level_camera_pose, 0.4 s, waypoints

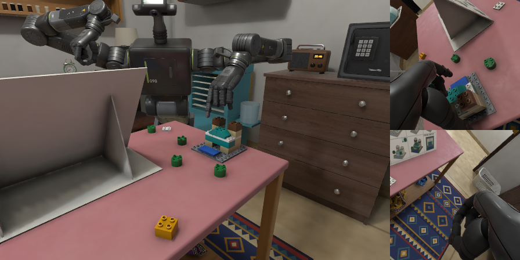R -409 84 880, 0 100 0, -53 0 -85, 0, tips 17 42 103, 19 52 105, 7 45 63, -10 43 56, -22 42 51. L 80 198 688, 0 100 1, 70 -1 72, 71, tips 15 12 123, 15 -105 124, 6 -43 74, -10 -40 66, -22 -39 60. Base. Camera 317, 0 36 93, 100 0 0
R398521470500600500447500415000t500500500i500500500m500500500r500500500l500500500 L520549422500600501570499572071t500500500i500500500m500500500r500500500l500500500 B500500500

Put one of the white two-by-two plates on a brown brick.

Rt500495502i501505503r499501499l500500499 L519548423500600501569499573071
